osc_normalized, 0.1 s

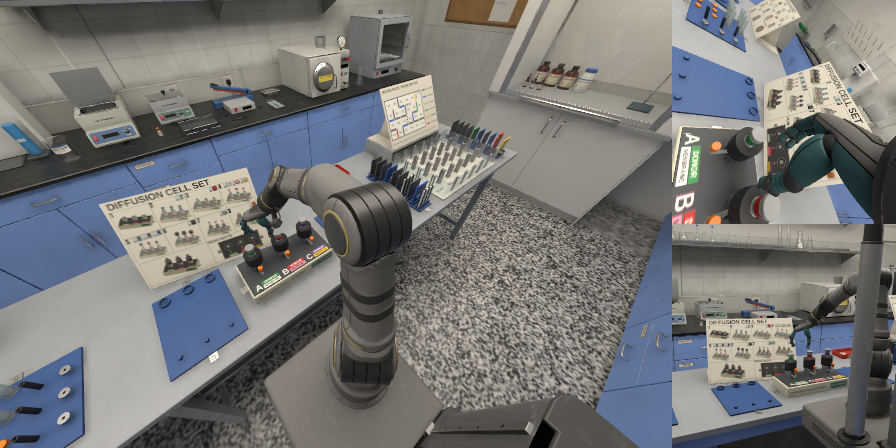R 485 21 192, 1 0 -100, 72 70 0, 53, tips 13 6 105, 18 72 106, 4 72 106. Base. Camera 2 110 697, 54 -42 -73, -61 -79 0

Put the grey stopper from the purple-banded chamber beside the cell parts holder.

[0.001, -0.136, -0.001, 0.001, -0.001, 0.007, -0.31, 0.000, 0.000, 0.000, 0.000, 0.000, 0.000, 0.000, 0.000, 0.000, 0.000, 0.000, 0.000]
